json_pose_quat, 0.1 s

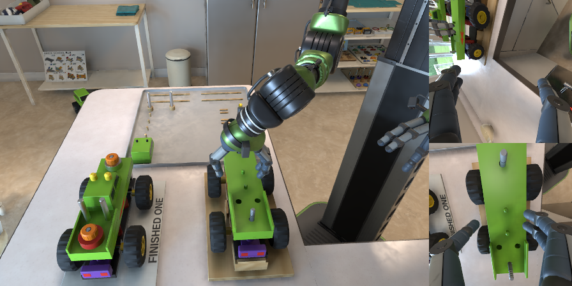R 602 -72 1078, -10 -13 -99, -82 58 1, 75, tips 0 -46 146, 12 47 147, -12 46 147. L 298 142 1100, 65 -24 -72, -68 25 -69, 126, tips 0 75 145, 12 -74 147, -12 -74 147. Base. Camera 965 287 1567, -49 -61 -63, -78 63 0
{"right": {"position": [0.602, -0.072, 1.078], "rotation": [0.072, 0.458, -0.885, 0.034], "gripper": 0.075, "thumb": [0.000, -0.046, 0.146], "index": [0.012, 0.047, 0.147], "middle": [-0.012, 0.046, 0.147]}, "left": {"position": [0.298, 0.142, 1.100], "rotation": [0.215, -0.532, 0.760, -0.307], "gripper": 0.126, "thumb": [0.000, 0.075, 0.145], "index": [0.012, -0.074, 0.147], "middle": [-0.012, -0.074, 0.147]}, "base": [0.000, 0.000, 0.000]}

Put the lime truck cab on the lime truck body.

{"right": {"position": [0.614, -0.129, 1.089], "rotation": [0.060, 0.458, -0.886, 0.028], "gripper": 0.068, "thumb": [0.000, -0.043, 0.146], "index": [0.012, 0.043, 0.147], "middle": [-0.012, 0.042, 0.147]}, "base": [0.000, 0.000, -0.001]}
